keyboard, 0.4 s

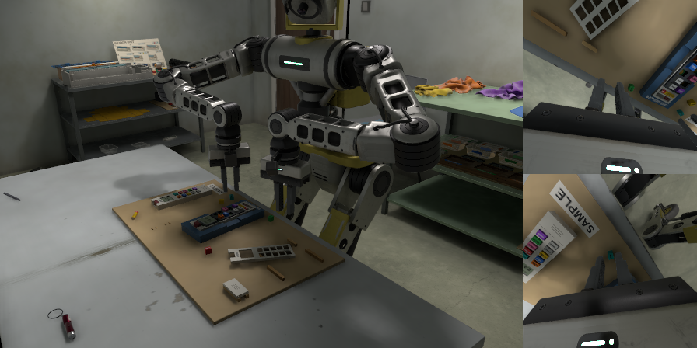R -98 487 1104, -1 100 0, 98 1 19, 20. L 46 464 923, 0 100 0, -82 0 58, 20. Base. Camera 1250, -1 38 93, 100 2 0

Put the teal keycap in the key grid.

R> d1 f1 s1 L> d1 s1
